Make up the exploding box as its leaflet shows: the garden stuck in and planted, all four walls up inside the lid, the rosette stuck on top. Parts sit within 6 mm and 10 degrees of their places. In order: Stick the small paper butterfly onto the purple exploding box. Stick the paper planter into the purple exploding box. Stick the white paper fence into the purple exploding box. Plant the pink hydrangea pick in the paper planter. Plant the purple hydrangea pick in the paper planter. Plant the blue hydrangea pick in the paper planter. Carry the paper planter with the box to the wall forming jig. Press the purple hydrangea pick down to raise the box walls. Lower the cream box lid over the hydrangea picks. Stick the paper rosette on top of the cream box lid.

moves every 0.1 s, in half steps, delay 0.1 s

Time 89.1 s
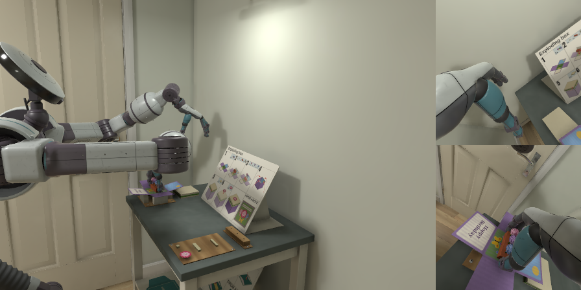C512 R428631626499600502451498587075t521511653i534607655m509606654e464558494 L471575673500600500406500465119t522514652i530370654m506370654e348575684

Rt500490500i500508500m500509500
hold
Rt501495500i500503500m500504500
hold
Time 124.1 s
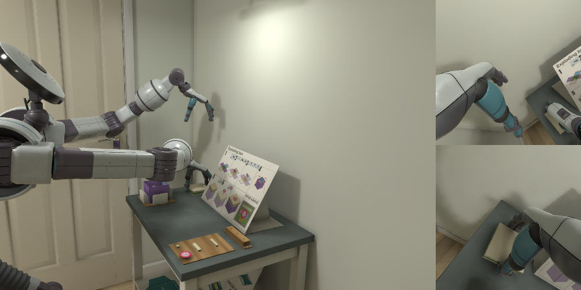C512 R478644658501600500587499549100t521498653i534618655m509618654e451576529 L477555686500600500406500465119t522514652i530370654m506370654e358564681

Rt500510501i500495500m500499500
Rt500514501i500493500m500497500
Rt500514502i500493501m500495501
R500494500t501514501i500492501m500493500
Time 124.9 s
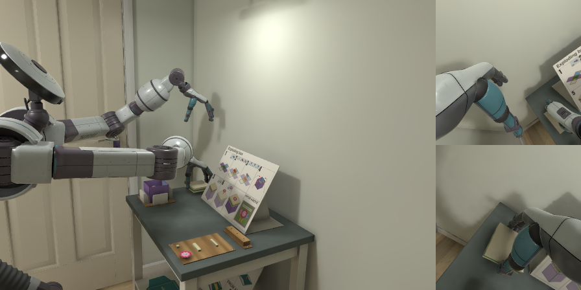C512 R478639657501600500587499549096t521500653i534616655m509617654e451574529 L477555686500600500406500465119t522514652i530370654m506370654e358564681

R498426499e505456494
R491426496e505460494
R477434487e509464482
R459450474e513472473
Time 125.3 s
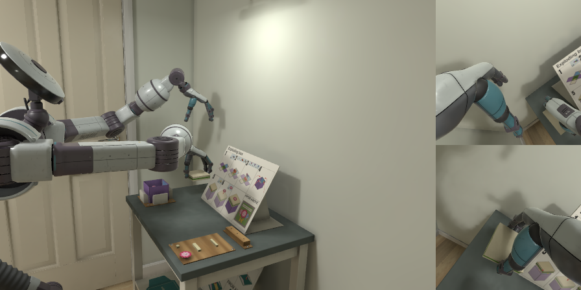C512 R476623657501600501587498549096t521500653i534616655m509617654e453566527 L477555686500600500406500465119t522514652i530370654m506370654e358564681

R438472459e517482464
R420492450499502502500e517492460
R415500446e516496463
R413500447e513498469
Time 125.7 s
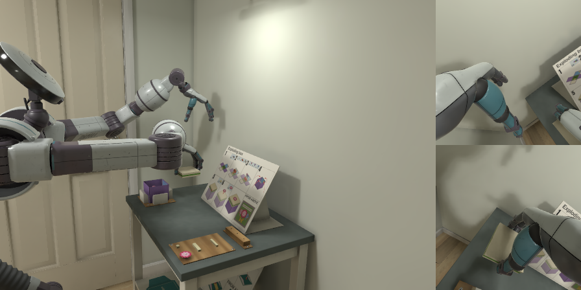C512 R462618648501600502588498548096t521500653i534616655m509617654e456561520 L477555686500600500406500465119t522514652i530370654m506370654e358564681

R413504447497502501500e510500474
R413504447e508500479
R413504447e506500483
R418504449e504500487
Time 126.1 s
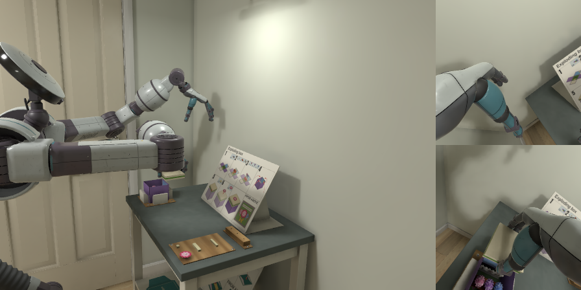C512 R443618636502600502588498547096t521500653i534616655m509617654e459561514 L477555686500600500406500465119t522514652i530370654m506370654e358564681

R431502458e503502495
R450502469497502501500e501502498 Le496496503
R469504481e500502500
R484502492e499498502
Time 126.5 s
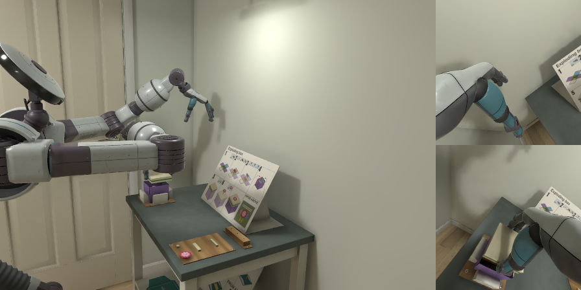C512 R430618627502600502588498547096t521500653i534616655m509617654e460562512 L477555686500600500406500465119t522514652i530370654m506370654e358564681

hold
hold
hold
hold
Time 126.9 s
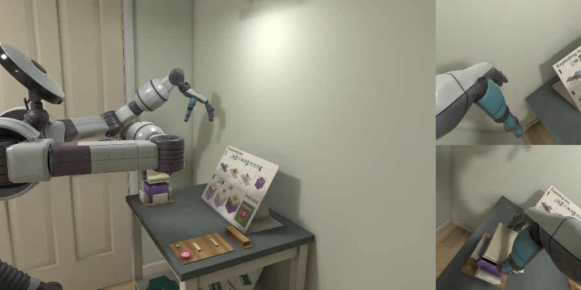C512 R429618626501600501588499547096t521500653i534616655m509617654e460561512 L477555686500600500406500465119t522514652i530370654m506370654e358563681

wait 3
R501500498502500505500
R504502495503500508500
R507502495505500513500
R508502493506500516500
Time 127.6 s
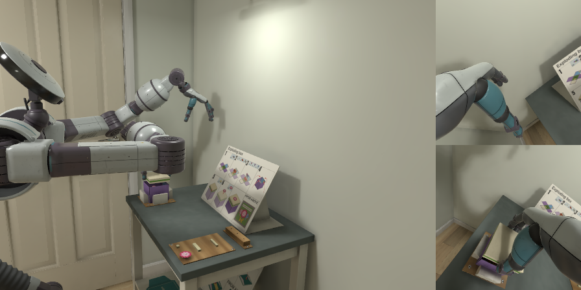C512 R429618626498600502588501547096t521500653i534616655m509617654e460563510 L477555686500600500406500465119t522514652i530370654m506370654e358563681

R507502495505502513500
R504502497502502510500
R501506498502500505500
R500510500t499513501
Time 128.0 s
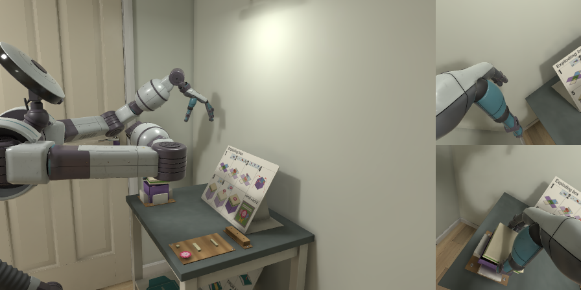C512 R430619625488599504588508546096t521500653i534616655m509617654e461567506 L477555686500600500406500465119t522514652i530370654m506370654e358563681

R500510500
R500508500
R495506502
R489502504
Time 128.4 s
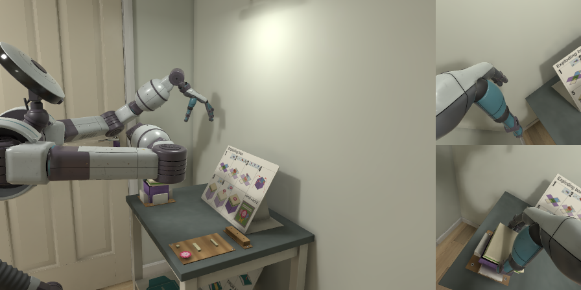C512 R430621625488599505588509546096t520500653i534616655m509617654e462568505 L477555686500600500406500465119t522514652i530370654m506370654e358563681

R487500505
R488500503
R490502502498500495500
R495506502497500492500t502513501e497482516
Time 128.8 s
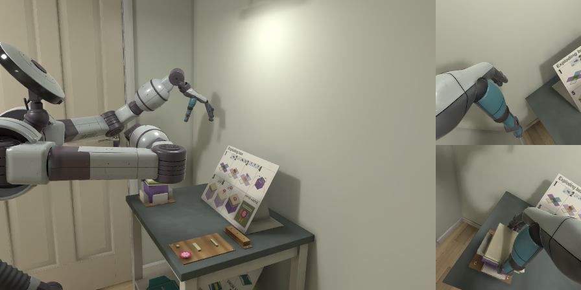C512 R427621626488599505588509546096t520500653i534616655m509617654e461569507 L477555686500600500406500465119t522514652i530370654m506370654e358563681

R495510502495500487500
R495514502494500484500
R497512501495500487500
R500514500497500492500
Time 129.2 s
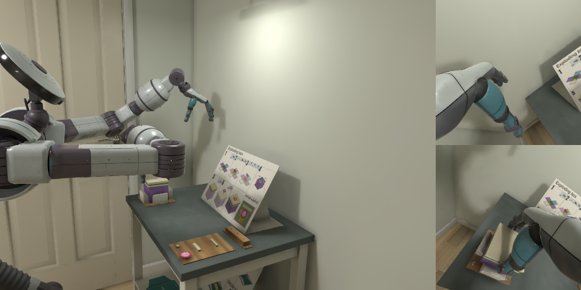C512 R427623626497600502589501546095t520500653i533616655m509617654e460565511 L477555686500600500406500465119t522514652i530370654m506370654e358563681

R501516498
R503520499t503513501
R503520499
R502518501
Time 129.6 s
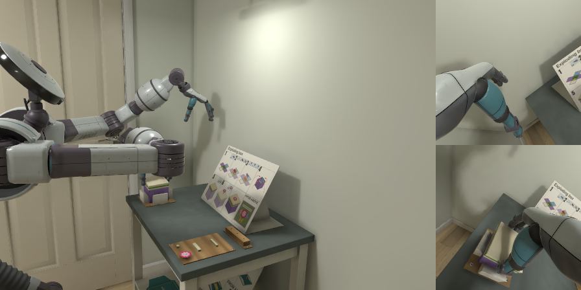C512 R427625626501600502589498546096t521500653i533616655m509617654e459566512 L477555686500600500406500465119t522514652i530370654m506370654e358563681

R500512500
R500510500
R500506500
hold
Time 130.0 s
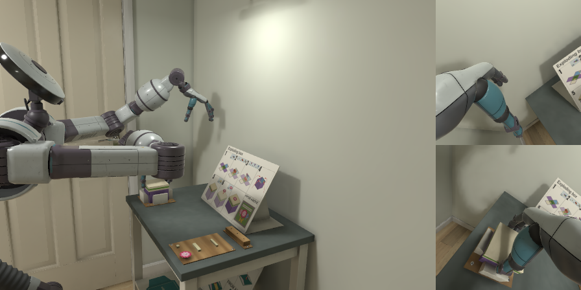C512 R428629626501600501589499546096t522499653i533616655m509617654e459568512 L477555686500600500406500465119t522514652i530370654m506370654e358563681

hold
Rt500514501
hold
hold
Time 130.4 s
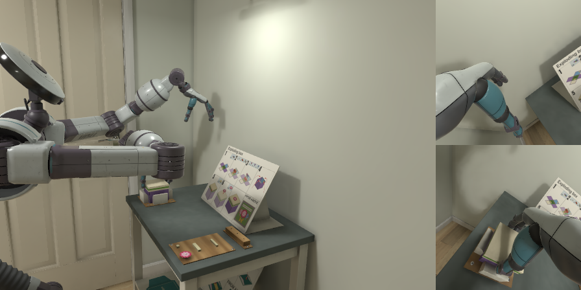C512 R427629626501600501589499546097t522499653i533616655m509617654e459568512 L477555686500600500406500465119t522514652i530370654m506370654e358563681

R500504500
R500506500
R500506500
R500506500
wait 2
Rt500507500i500496500m500497500
Rt501500500i500500501m500499500
Rt500499500i500501500m500501500
hold
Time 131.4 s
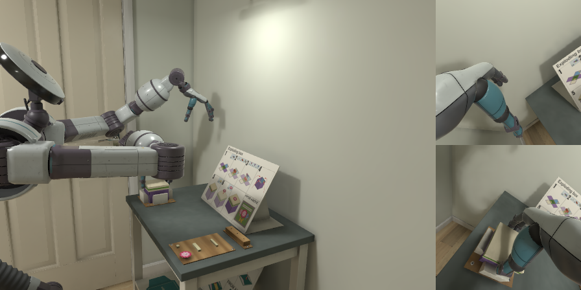C512 R427629626501600501589499546099t521498653i534617655m509618654e459568512 L477555686500600500406500465119t522514652i530370654m506370654e358564681

Rt500500501i500501499m500501500
Rt500499500i500501500m500501500
Rt500495500i500505500m500505500
Rt500493500i500506501m500508501
Rt500492499i500507500m500510500
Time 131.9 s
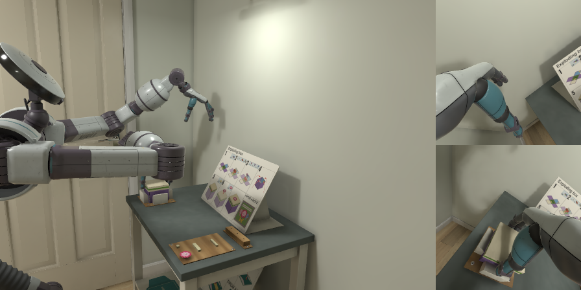C512 R427629626501600501589499546104t521495653i534620655m509620654e459568512 L477555686500600500406500465119t522514652i530370654m506370654e358563681

Rt500494499m500507500
Ri500504499
Ri500503499
hold
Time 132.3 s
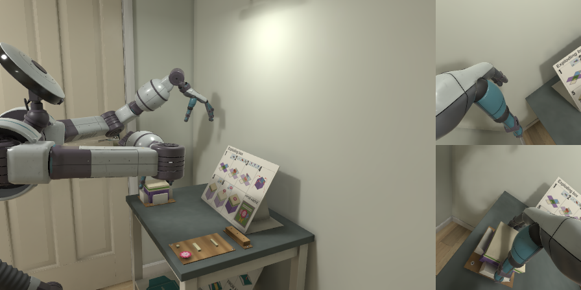C512 R427629626501600501589499546119t521486652i534628654m509630654e459568512 L477555686500600500406500465119t522514652i530370654m506370654e358563681

hold
hold
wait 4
R500482500t500507502i500499500m500498500
R502462496t500510502i500496500m500494500
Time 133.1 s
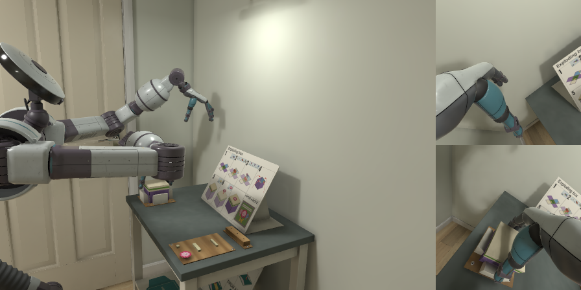C512 R427629626501600501589499546119t521486652i534627655m509630654e459568512 L477555686500600500406500465119t522514652i530370654m506370654e358563681

R506450483t500513501i500493499m500491500e505468485
R510452465t500512500i500494498m500489500e511464468
R522472437t500510499i500496498m500489500e519480438
R530498415t500509500i500495499m500489500e522500413
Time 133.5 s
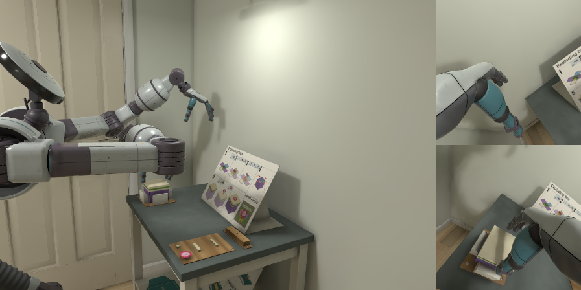C512 R429620622501600501589498546099t521500653i533617655m509621654e461562508 L477554686500600500406500465119t522514652i530370654m506370654e358563681

R535508404t500510500i500493500m500489500e520504399
R535512401498500499500t500511500i500490500m500489500e517504397
R535512401t500511500i500489500m500489500e511504394
R534512403t500510500i500489500m500489500e507502390
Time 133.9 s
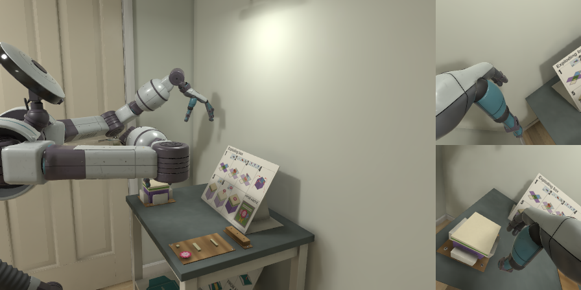C512 R436621602502600502589498546075t521512653i533609654m509607654e466563487 L478555686500600500406500465119t522514652i530370654m506370654e358563681

R534510403t500509500i500489500m500489500e501504383
R534512403t500501500i500490500m500495500e495506382
R535512401500500500500t500501500i500495500m500496500e487498385
R535514401t500502500i500496500e481500379
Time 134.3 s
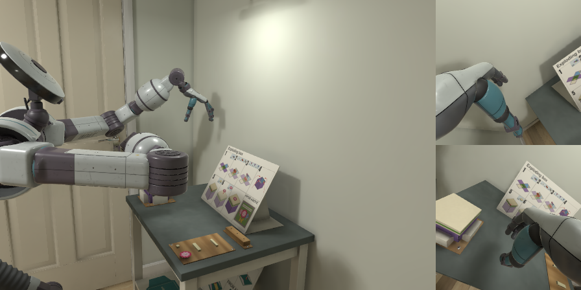C512 R442622583502600501589498546053t521522653i533597654m509594654e466564462 L477555686500600500406500465119t522514652i530370654m506370654e358563681

R534510403t500502500i501500500e473504380
R534510403t500499500i500499500e466502381
R534512403t501500500e459502382
R534510403t500505500i500498500m500498500e452500383
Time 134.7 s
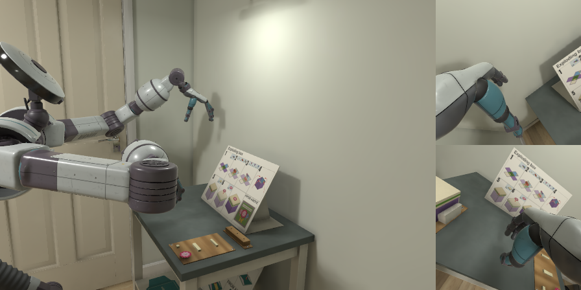C512 R451625559502600502589497546049t521523653i534593654m509592654e460564435 L477555686500600500406500465119t522514652i530370654m506370654e358563681

R534512403t500501500i500499500m500499500e445498384
R535512401498498499500t500502500i500499500m500499500e437500387
R535510401t500499500m500501500e431498391
R534510403500500500500e426496400
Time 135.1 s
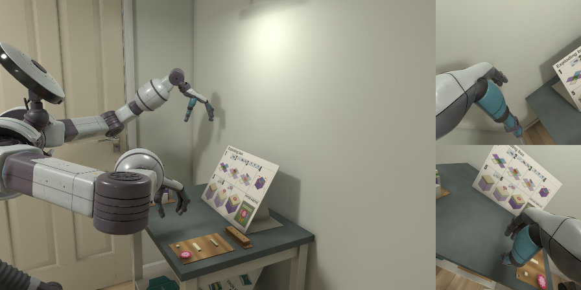C512 R458628540502600502588497547046t522525653i533591654m509591654e449564409 L477555686500600500406500465119t522514652i530370654m506370654e358563681

R534510403e421494402
R534510403
R534510403
R535512406
